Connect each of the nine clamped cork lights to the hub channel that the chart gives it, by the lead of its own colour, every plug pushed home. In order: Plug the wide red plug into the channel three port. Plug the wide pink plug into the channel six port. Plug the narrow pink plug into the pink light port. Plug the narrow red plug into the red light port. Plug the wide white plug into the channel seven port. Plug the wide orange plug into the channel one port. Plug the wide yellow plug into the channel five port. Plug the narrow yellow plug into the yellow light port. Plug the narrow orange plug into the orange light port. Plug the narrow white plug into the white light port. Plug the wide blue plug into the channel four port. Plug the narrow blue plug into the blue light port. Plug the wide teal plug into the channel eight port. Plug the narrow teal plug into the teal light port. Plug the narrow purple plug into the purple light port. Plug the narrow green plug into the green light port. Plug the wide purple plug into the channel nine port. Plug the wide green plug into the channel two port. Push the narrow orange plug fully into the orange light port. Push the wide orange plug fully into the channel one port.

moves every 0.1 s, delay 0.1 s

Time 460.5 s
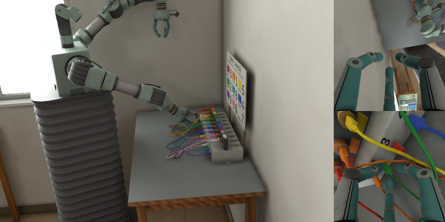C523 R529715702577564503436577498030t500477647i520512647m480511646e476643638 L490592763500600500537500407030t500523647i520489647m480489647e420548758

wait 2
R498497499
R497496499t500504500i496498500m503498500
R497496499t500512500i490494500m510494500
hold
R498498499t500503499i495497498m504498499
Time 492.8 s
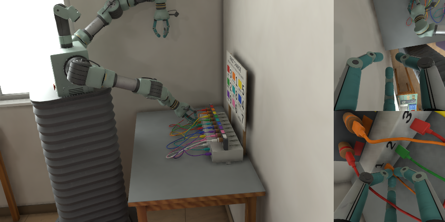C523 R531713714575566503434575498009t500495645i510512647m490512647e474638652 L490592763500600500537500407030t500523647i520489647m480489647e421549758

R496502498t500489501i502496499m498496499
R497501498t500481500i511500499m489500499
Rt500481499i514502500m486502499
Rt500484499i513504500m486504500
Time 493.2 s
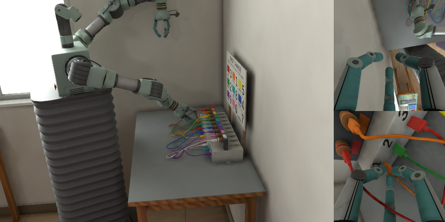C523 R530714714576565503435576498020t500478647i514508646m486508646e473639652 L490592763500600500537500407030t500523647i520489647m480489647e421548758

Ri505503500m495503500
Rt500496500i500502501m500502501
Rt500501500
Rt500503500m502501500
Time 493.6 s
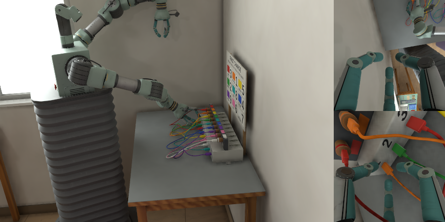C523 R530714713577564503436577498040t500467646i522512647m477512646e473639652 L490592763500600500537500407030t500523647i520489647m480489647e420548758

Rt500504501i499500500
Rt500505501m501500500
Rt500505500
R498498499t500505500
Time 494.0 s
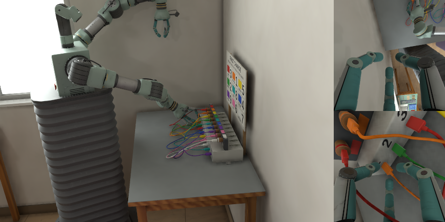C523 R530714714576564503436577498035t500472647i521512647m479512646e473639652 L490592763500600500537500407030t500523647i520489647m480489647e420548758

hold
Rt500503501
Rt500502500
Rt500501500
hold
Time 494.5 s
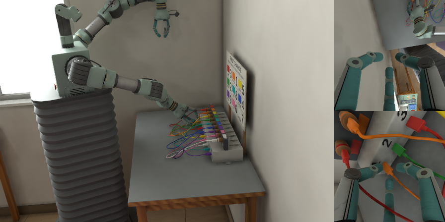C523 R529714714576564503436577498031t500477647i521512647m479512647e473639652 L490592763500600500537500407030t500523647i520489647m480489647e420548758

hold
R492493498
R485486497t500499500
R477473496
R474461495
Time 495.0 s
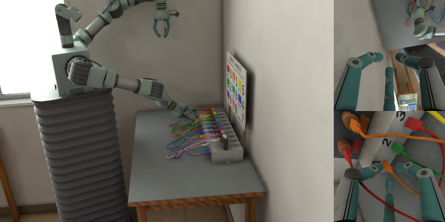C523 R526711713576564503436576498032t500477647i521512647m479512647e475638650 L490592763500600500537500407030t500523647i520489647m480489647e420548758

R474452495500499500500
R475448495500497501500t500496500i503502500m497502500
R476446492499492502500t500488500i510506500m490506500e518469478
R476447488499486504500t500480500i517510500m483510500e521462467
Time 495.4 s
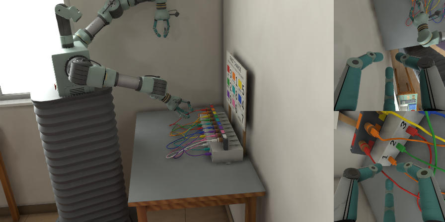C523 R518696712576565505435576496039t500472647i524513647m477514647e480631644 L490592763500600500537500407030t500523647i520489647m480489647e420548758

R475449482498479505500t500481500i517510500m483510500
R473451476498476506500
R472455470498475506500
R472458466498476505500
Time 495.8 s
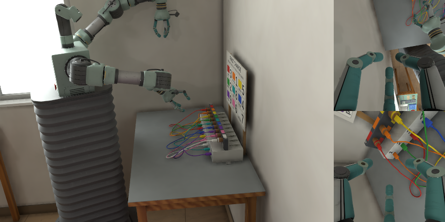C523 R510681707569569521434572480076t500454647i540523647m461523647e486618629 L490592763500600500537500407030t500523647i520489647m480489647e421548758

R475465466498479504500
R478471469498483504500
R482478475499488503500
R487484482499492502500
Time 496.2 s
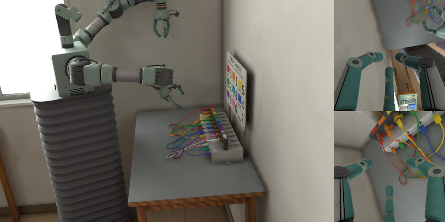C523 R503671697560572533436569465077t500453647i540523647m460523647e487610613 L490592763500600500537500407030t500523647i520489647m480489647e421548758

R492490489
hold
hold
hold
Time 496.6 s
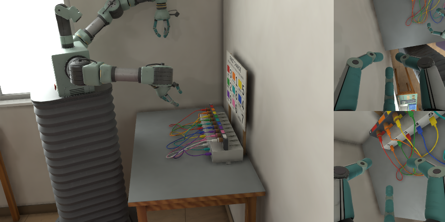C523 R501669694559573535437568463077t500453647i540523647m460523647e487608609 L490592763500600500537500407030t500523647i520489647m480489647e421548758

hold
hold
hold
hold
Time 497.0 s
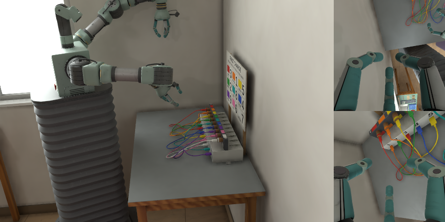C523 R501669694559573535437568462077t500453647i540523647m460523647e487608609 L490592763500600500537500407030t500523647i520489647m480489647e421548758

hold
hold
hold
hold
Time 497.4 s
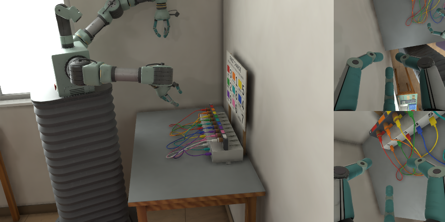C523 R501669694559573535437568463077t500453647i540523647m460523647e487608609 L490592763500600500537500407030t500523647i520489647m480489647e421548758

done
